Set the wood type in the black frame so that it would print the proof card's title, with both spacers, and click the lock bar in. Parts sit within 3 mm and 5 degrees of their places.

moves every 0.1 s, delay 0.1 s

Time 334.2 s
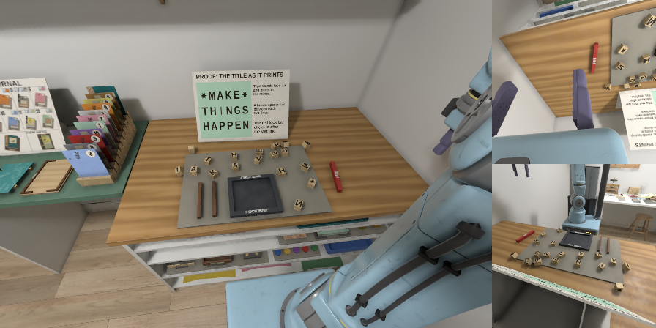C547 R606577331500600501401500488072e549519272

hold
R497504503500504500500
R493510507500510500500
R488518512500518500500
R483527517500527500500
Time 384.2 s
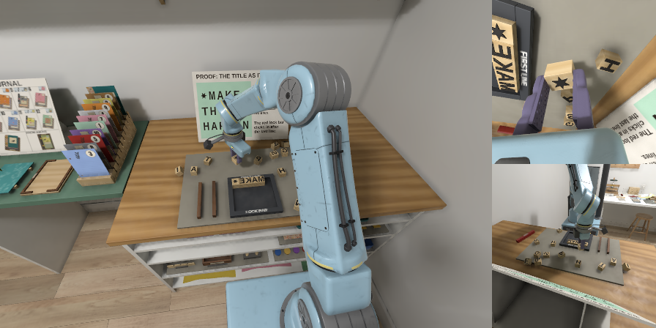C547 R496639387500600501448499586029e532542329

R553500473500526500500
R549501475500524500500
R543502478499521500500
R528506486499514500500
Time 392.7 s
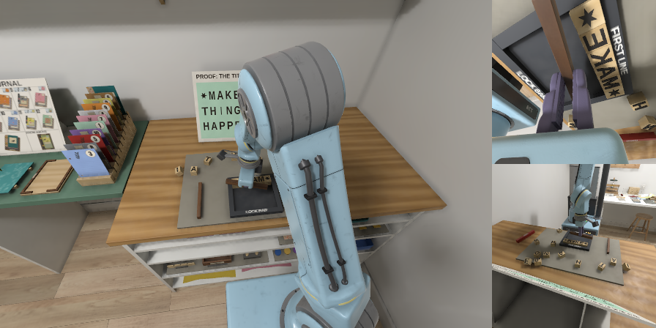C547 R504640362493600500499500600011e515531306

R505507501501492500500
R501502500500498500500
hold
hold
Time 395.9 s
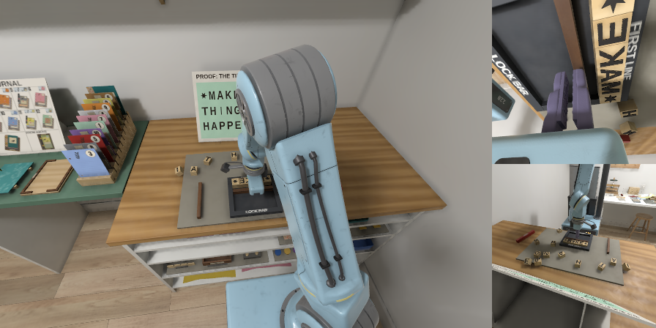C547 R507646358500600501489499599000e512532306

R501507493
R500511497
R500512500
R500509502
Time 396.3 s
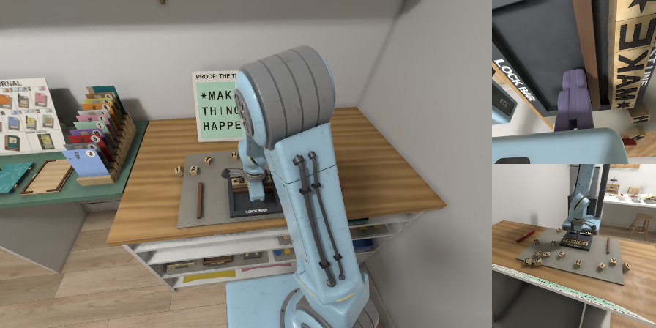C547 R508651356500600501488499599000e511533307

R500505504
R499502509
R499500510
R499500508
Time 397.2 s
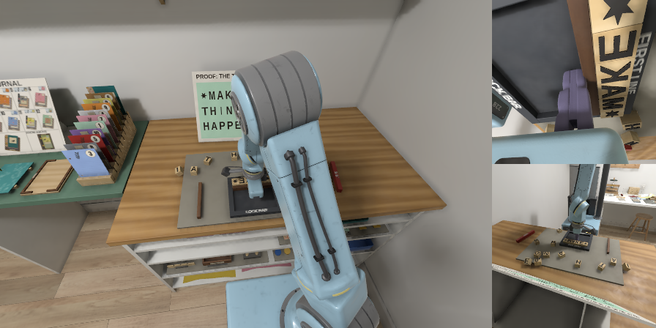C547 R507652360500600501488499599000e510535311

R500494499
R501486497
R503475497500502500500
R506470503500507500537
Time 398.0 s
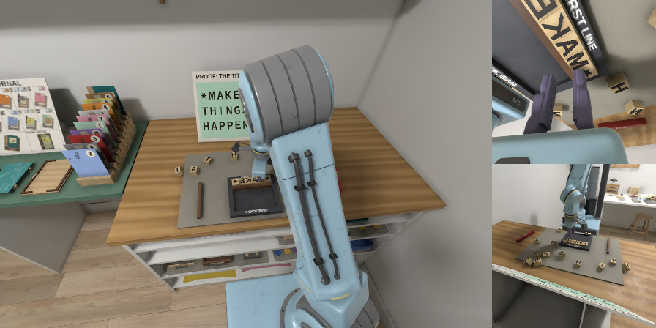C547 R517639376500600500532500595035e511536313

R531501558500540501500
R531501558500539500500
R529503555500536500500
R525506547501532500500
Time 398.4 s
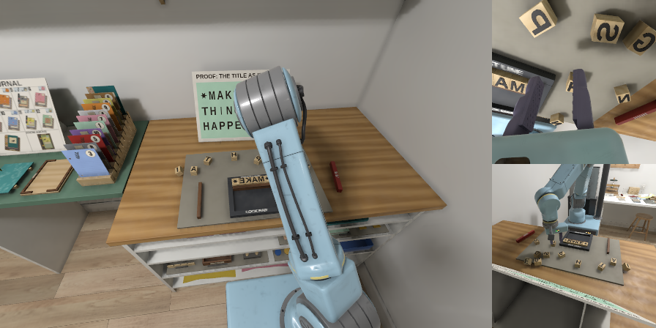C547 R530640401500600500579500561037e510550332

R515511529501520500500
R506515513501508500500
R502510503
hold
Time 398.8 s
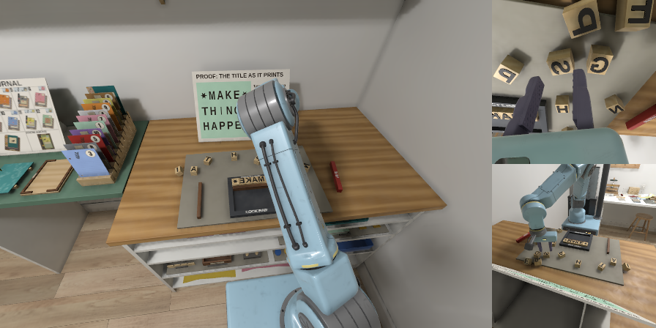C547 R535644409500600501589500545037e511558339

hold
R499500500500500500500
hold
R500501500
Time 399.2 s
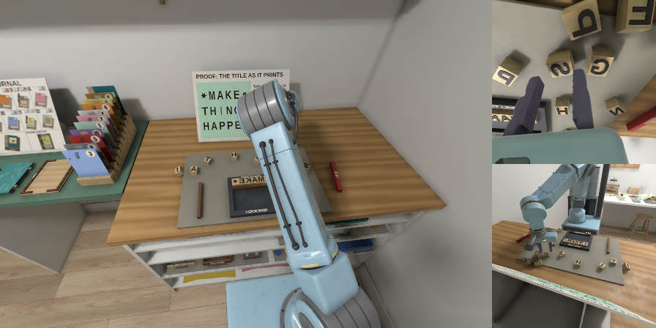C547 R534644409500600501589500545037e511558339

R501506500
R501511500500500499500
R500512500
R499510500
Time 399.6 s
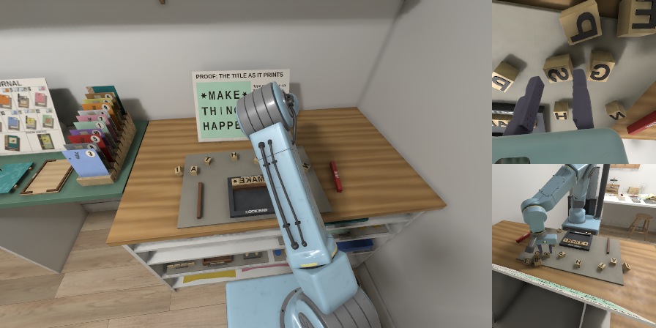C547 R535648409500600501589499545037e510560340

R499506500
R499502499
hold
hold
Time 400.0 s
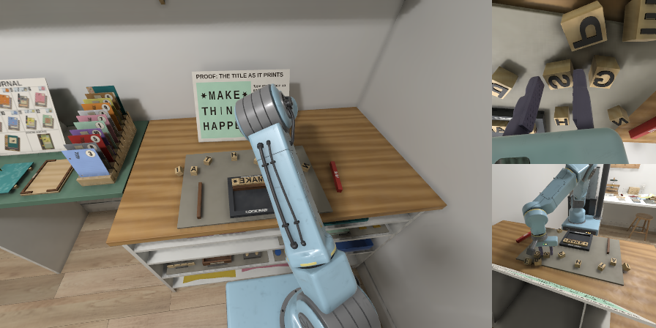C547 R534650409500600501589499545037e509560340

R500500500500501500463
hold
R500500500500500500500
hold
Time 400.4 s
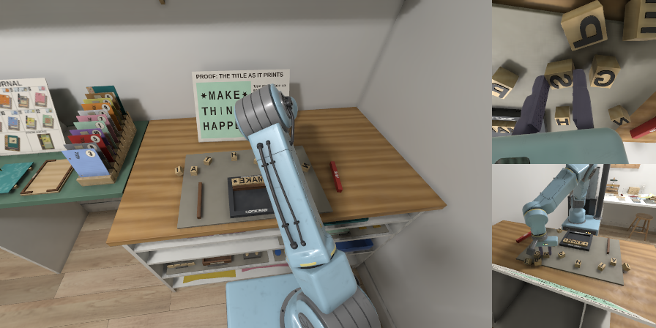C547 R534650409500600501589499545029e509560340

hold
hold
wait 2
R500494500
R499487499
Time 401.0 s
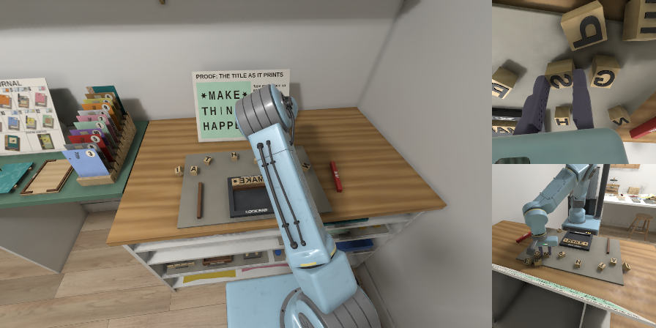C547 R534649409500600501589499545029e509560340

R496477496500497500500
R491471490500492500500
R477477473500480500500
R463490457500469500500
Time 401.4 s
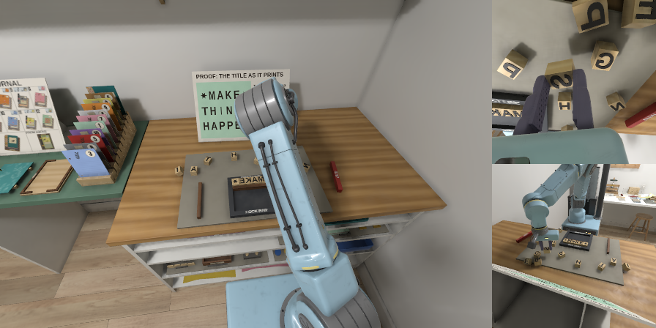C547 R531639405500600501585499553029e509551332

R456497449500464500500
R456499449499463500500
R455500448499462500500
R455500447499462500500
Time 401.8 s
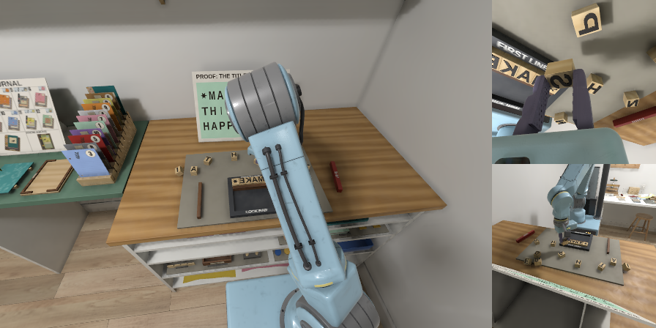C547 R512638383500600501544499590029e507538313

R458500451500465500500
R462502456500468500500
R475506471499479499500
R486509484499488500500
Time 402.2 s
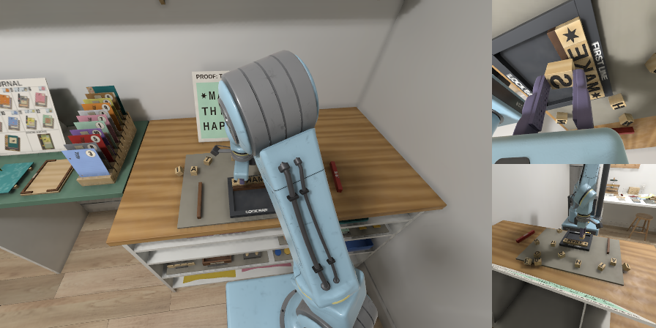C547 R495638363500600501495499600029e506533302

R495507494
R499503498500499500500
hold
R500500501
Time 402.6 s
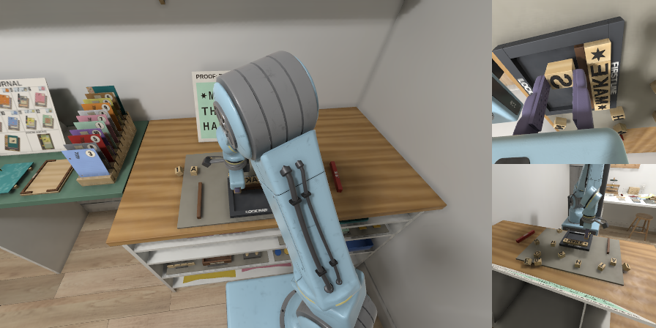C547 R493641360500600501488499599029e506533302

R500500501
R500505500
R500510500
R498514502
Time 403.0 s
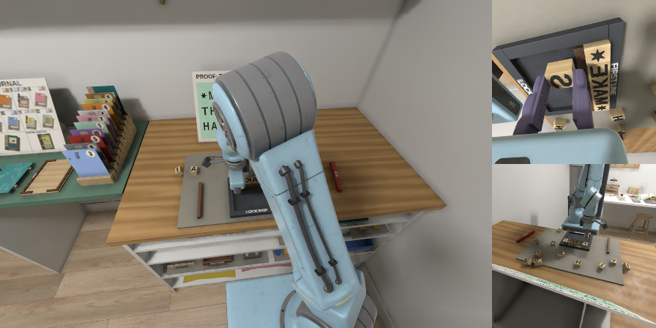C547 R493642360500600501488499599029e505534304

R497514502
R497512502
R498508501
R499504502
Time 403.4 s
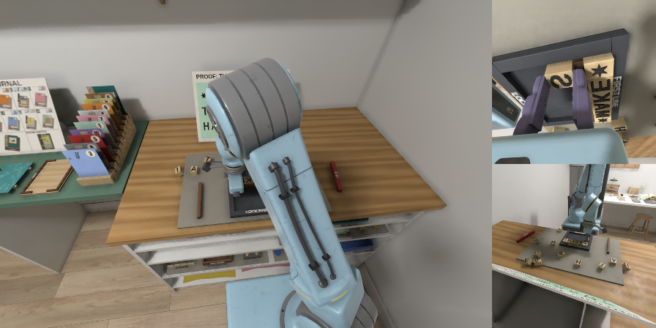C547 R492648361500600500489500599029e502537307

R499502501501500501510
R499500501501500501507
R500500501
hold
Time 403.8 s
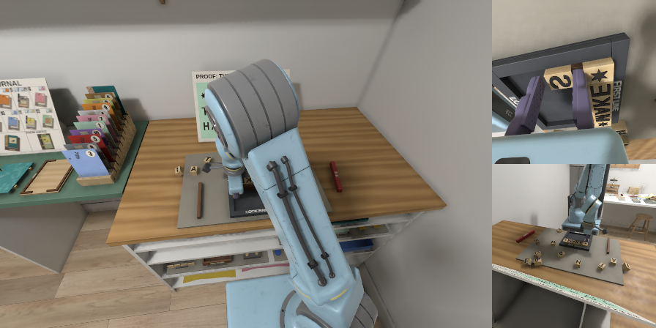C547 R491648361500600501489499599036e503537307

R500500500
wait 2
R500494500
R501488502
R508485510
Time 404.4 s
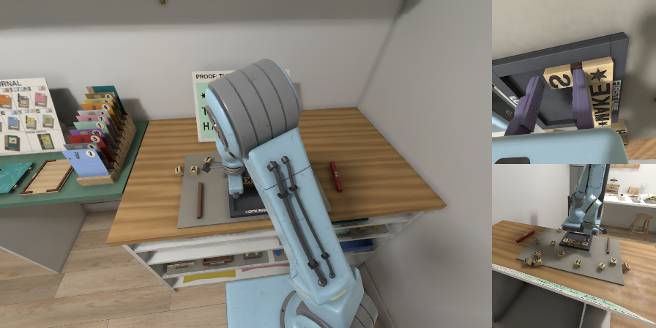C547 R491647361499600501489499599036e503536306

R516486519
R528492530
R537498540
R542500545
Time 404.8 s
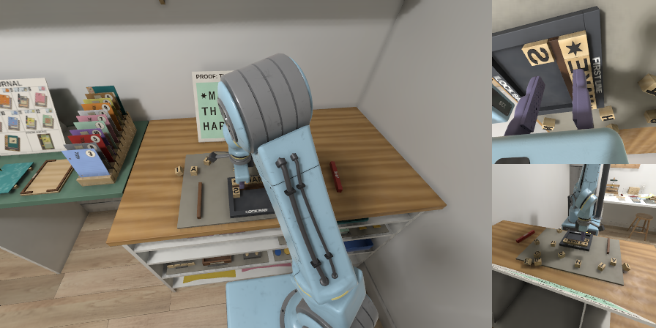C547 R501642372500600501489499599036e509537313

R541500544
R541500544
R542501545
R541501544
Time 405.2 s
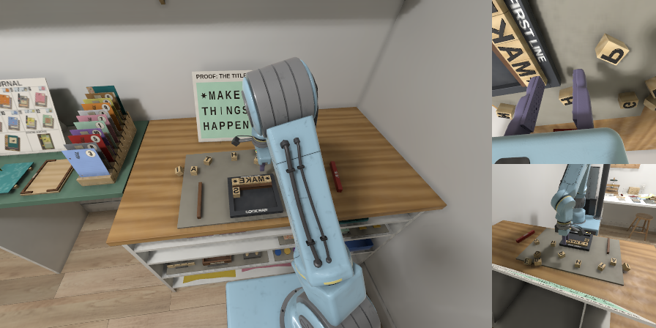C547 R519642392500600501488499599036e516544327

R541500544
R539501542500500499500
R534502536
R522505523
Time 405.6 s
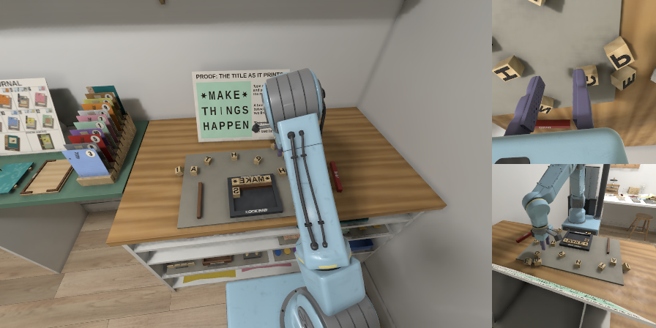C547 R537642410500600500488500599036e524554340

R512506512
R503504505
hold
hold
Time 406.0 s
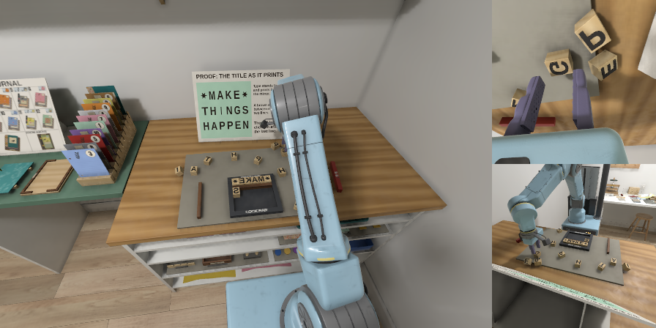C547 R541644415500600500488500599036e526557343

hold
hold
R500505500
R500511499
R500513499500499500500
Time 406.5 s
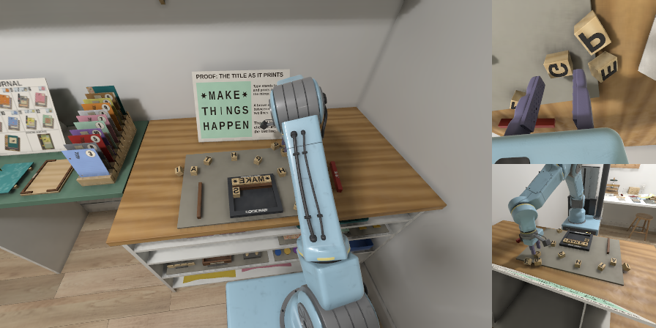C547 R541647415501600501488499599036e526558344

R500511499
R501507499
R501502499
hold
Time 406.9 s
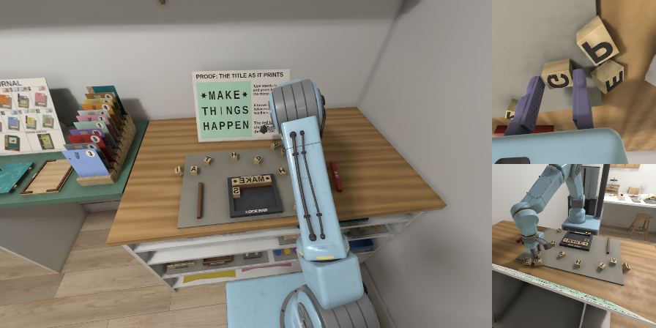C547 R542650415501600501487499599036e526558345

hold
R500500500500500500464
hold
hold
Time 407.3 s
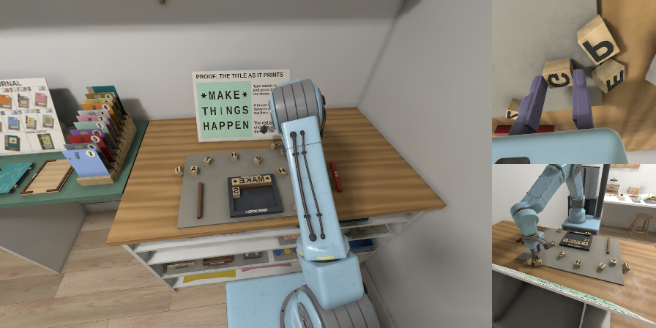C547 R542649415501600501487499599030e526558345

hold
hold
hold
R500494500
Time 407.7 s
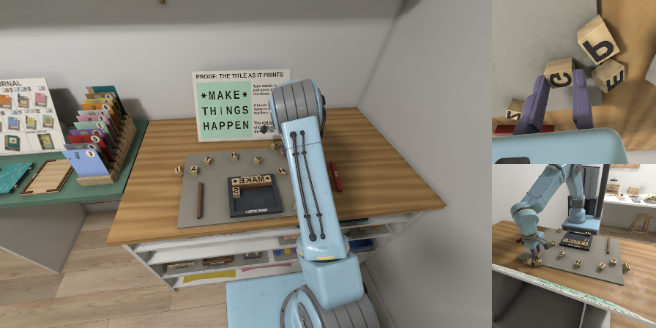C547 R542649415501600501487499599029e526558345

R499487499
R498477497
R494472493
R482478478
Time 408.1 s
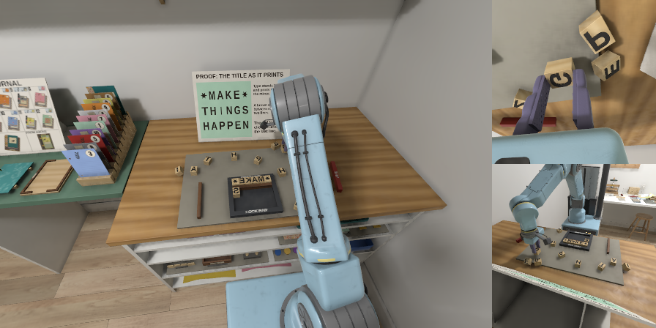C547 R540641413500600501487499599029e526554341

R468489462
R462496454
R462498452
R463499452
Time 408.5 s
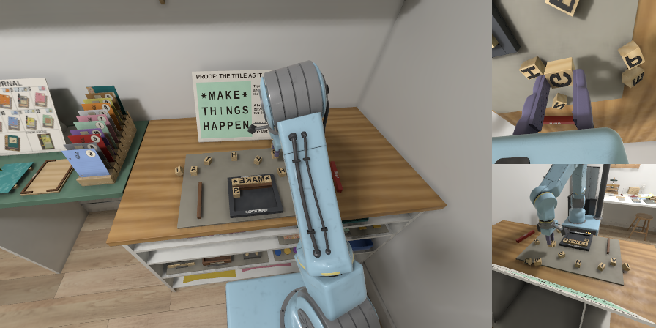C547 R525638395500600501488499599029e518542326

R461500451
R460500451
R462500453
R465501456
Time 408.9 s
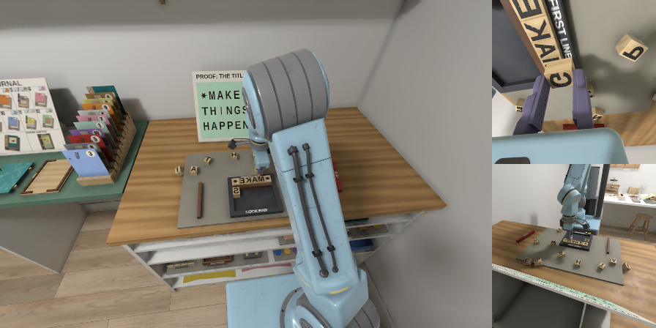C547 R508638373500600501488499599029e512534310

R469503462500501500500
R479506474
R490508487
R497506497
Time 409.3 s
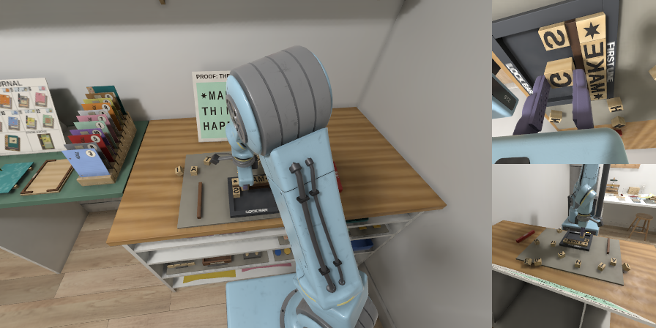C547 R499640361500600501489499599029e509532303

hold
hold
hold
R501505500
R501511500499500501500
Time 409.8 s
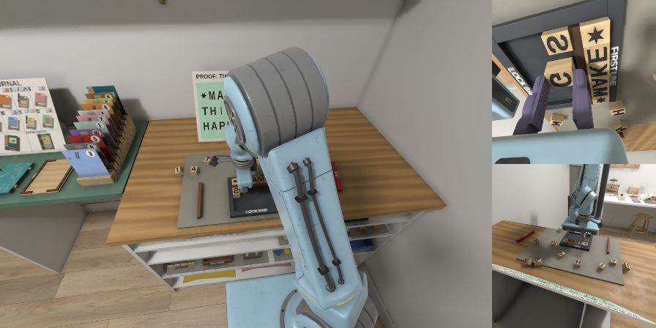C547 R498641361500600501489499599029e508533304

R499514501
R497515501
R497512501
R498508502
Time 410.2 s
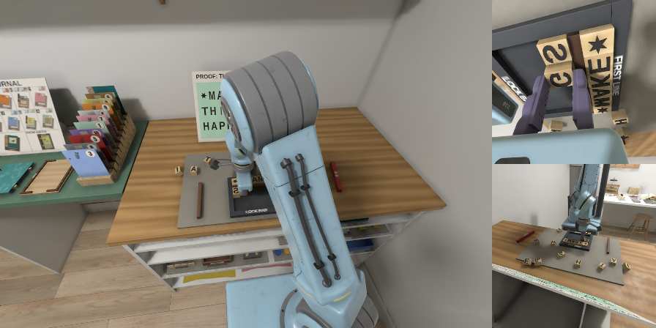C547 R498647362499600500489500599029e506535308

hold
R499501501501500500510
R499501501501500500507
hold
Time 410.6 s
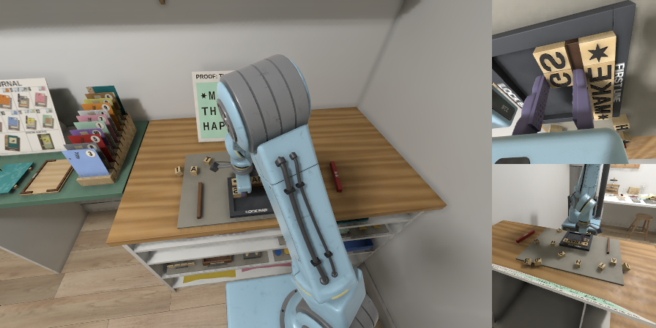C547 R498648362500600501489499599036e506536308

hold
R500499500
hold
hold
hold
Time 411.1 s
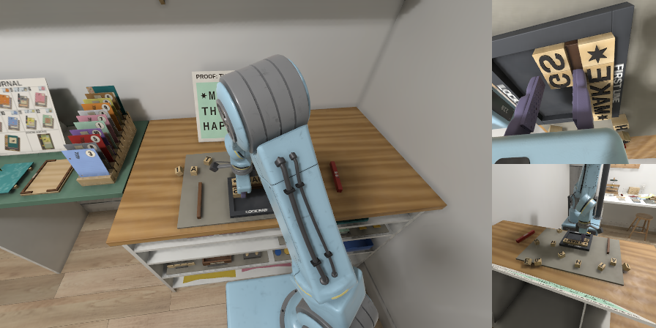C547 R498648362500600501489499599036e506536308

R500494500
R502488500
R513485498500504500500
R527487495500509500500
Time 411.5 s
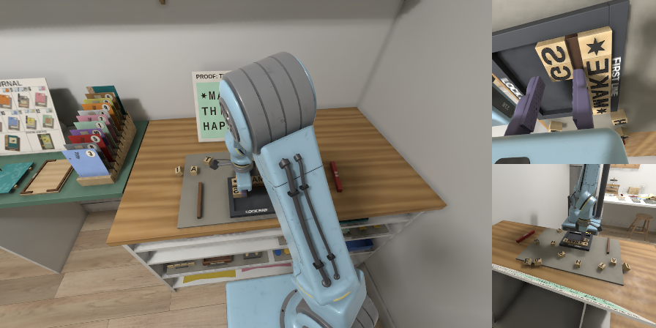C547 R500644362500600501491499600036e508534306

R544492489500514500500
R558497485500519500500
R561500484500520500500
R562501484499520500500
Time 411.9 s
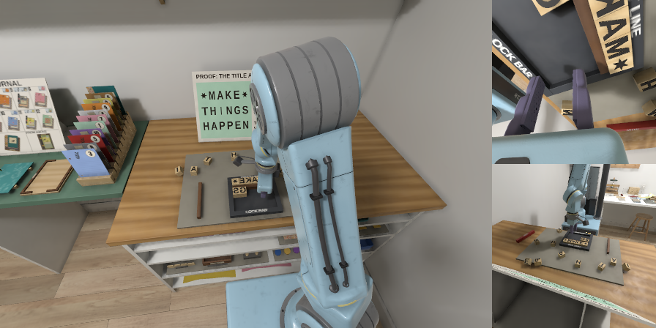C547 R523642356500600501517499598036e519529302

R559501485499519500500
R552502486500517500500
R536504490500512500500
R521506495500506499500
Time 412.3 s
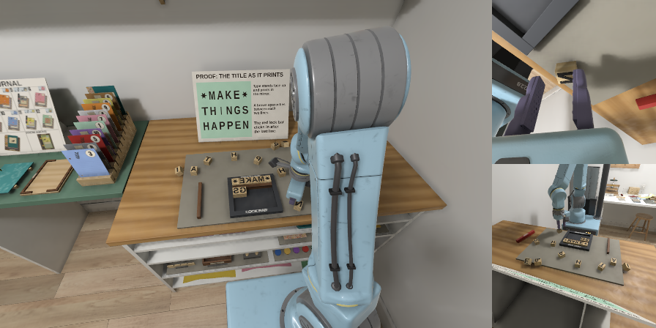C547 R545643350499600501541499591036e528527303

R508505498500503499500
hold
hold
hold
hold
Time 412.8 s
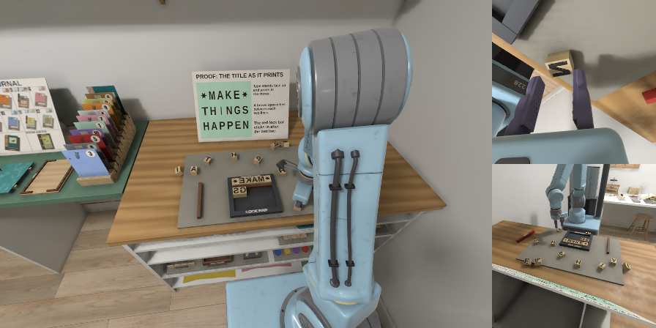C547 R547644349500600501543499590036e528527304

R500506500500499500500
R500512500500498500500
R500513500
R500511499
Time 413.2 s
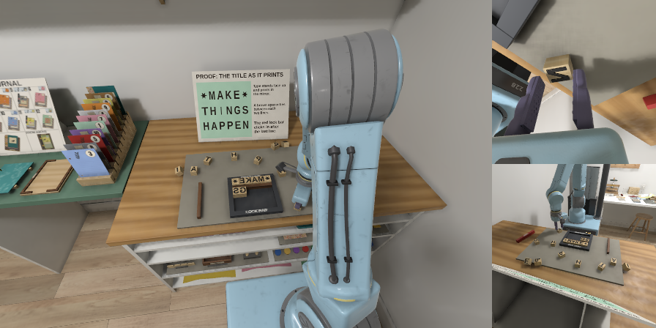C547 R548648350500600501542499591036e528529308

R500506498
R499502498
hold
hold
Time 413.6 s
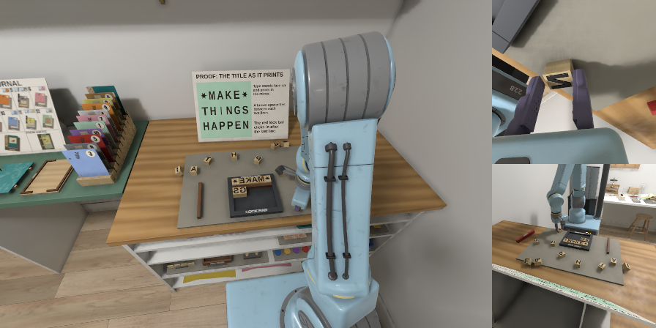C547 R547650349500600501542499591036e528530309

R500500500500500500464
hold
hold
hold
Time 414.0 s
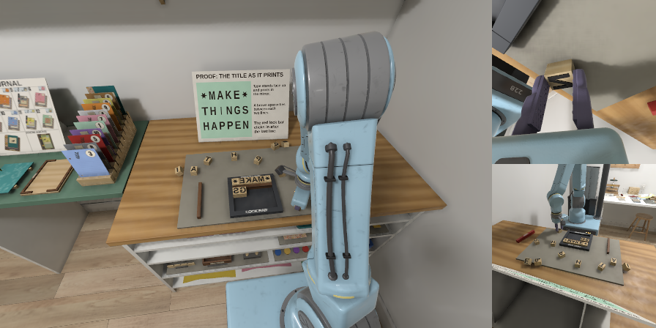C547 R547650349500600501542499591029e528530309

hold
hold
R500494500
R500487500
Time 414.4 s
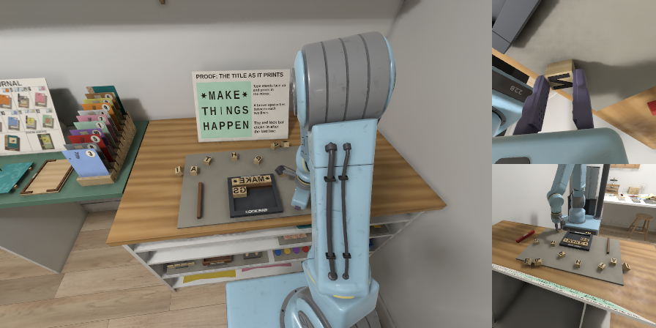C547 R547649349500600501542499591029e528529308

R497477501500498500500
R490471504500496500500
R470478509500489500500
R450489516500482500500
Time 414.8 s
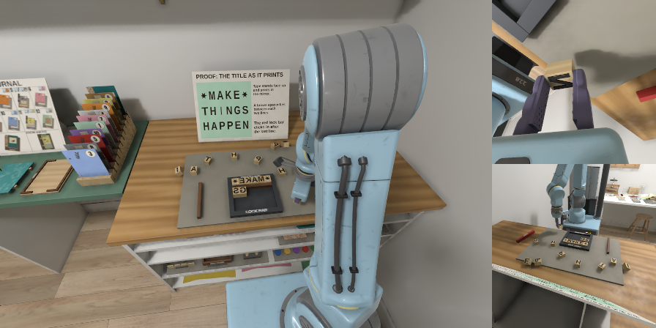C547 R541638351499600501534499594029e527526299

R440497519500479499500
R440500518500478500500
R443501517500478501500
R448503516500480500500
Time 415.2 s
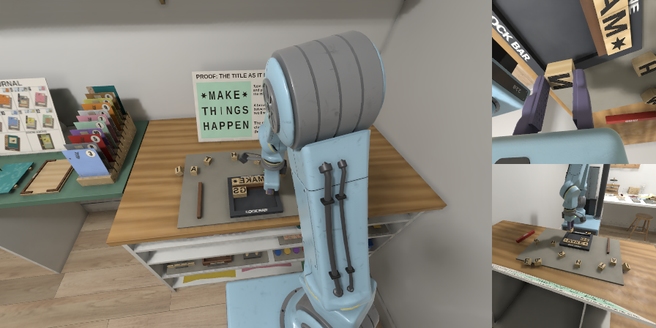C547 R515638359500600501501499600029e517529301

R465506510500487500500
R482509505500494501500
R494506502
R499502501500499500500
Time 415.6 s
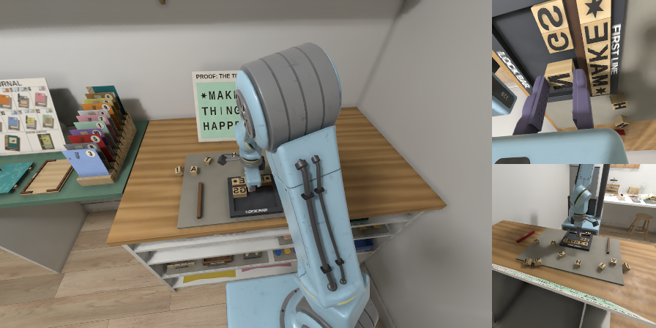C547 R504641362499600501489499599029e512532304

R501500500
hold
hold
R500503500500501500500
R500507500
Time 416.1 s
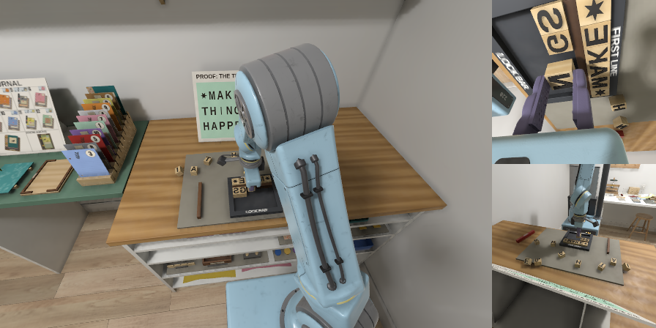C547 R504641362500600501488499599029e511532305

R500511500500501500500
R499513500
R498512501
R497510502
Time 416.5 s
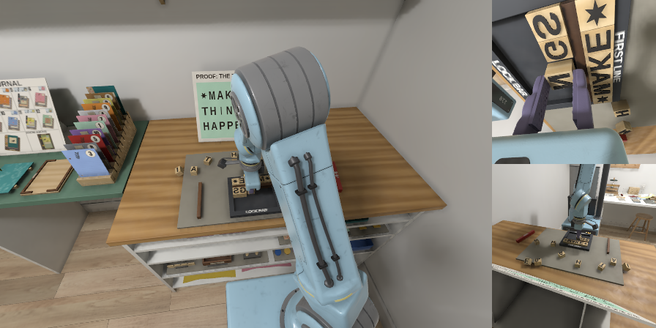C547 R504646362500600501490499599029e509534308

R497507501
R498504501
R499502501
R499501501500500500510
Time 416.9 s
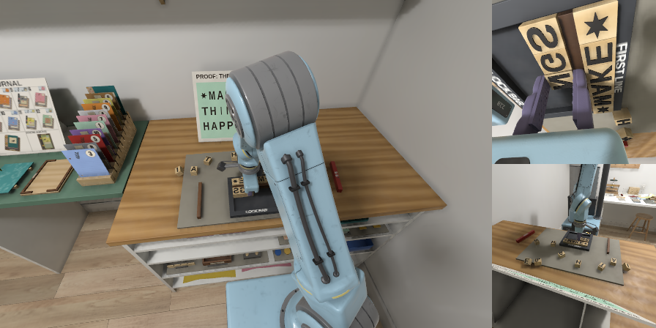C547 R503648362500600501490499599029e508535309

R499501501500500500507
R500500500
hold
hold
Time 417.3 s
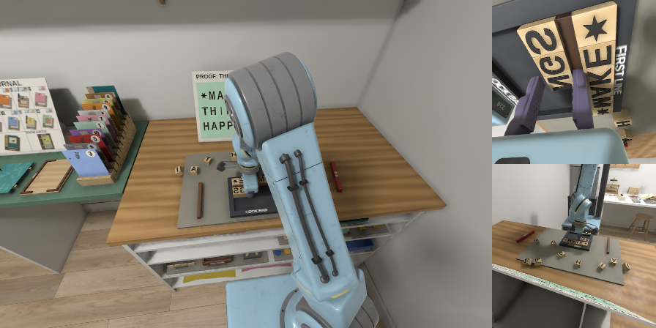C547 R503649363500600500490500599036e508535309

hold
R500494500
R498488502
R488486505501499498500
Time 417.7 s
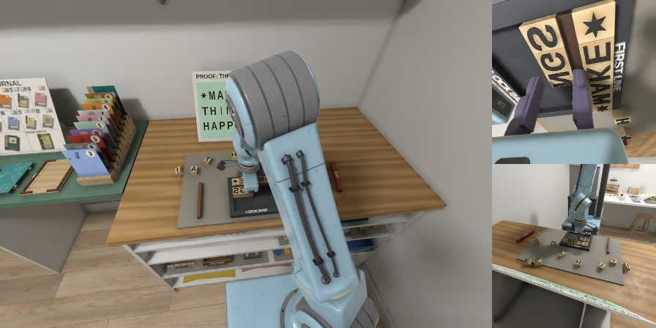C547 R503646363500600501490499599036e509534308

R475488510502498496500
R459494515502497493500
R447499519502496491500
R440502521503496490500
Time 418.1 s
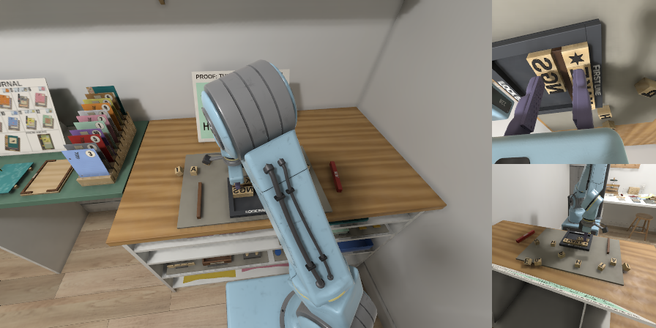C547 R486643369509600503485498599036e497539306

R440503521503496490500
R441503520502496490500
R441503520502496490500
R445502519502496491500
